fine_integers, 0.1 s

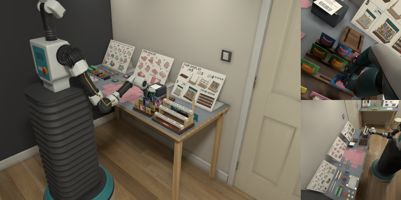R 508 -308 918, 6 13 -99, 100 -1 6, 0, tips 15 40 124, 24 51 126, 6 52 125, -10 42 57, -22 41 52. Base. Camera -749 -1426 1798, 67 58 -47, 66 -76 0
50839,-30822,91813,-21902,-21748,-2050,0,1490,3991,12397,2412,5136,12559,624,5247,12504,-966,4180,5740,-2164,4089,5199,0,0,0

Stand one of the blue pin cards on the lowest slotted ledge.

48261,-35121,94442,-22207,-21687,-1923,0,1591,4928,12095,2271,4636,12376,588,4849,12307,-1066,4280,5540,-2164,4189,5099,-2,4,1
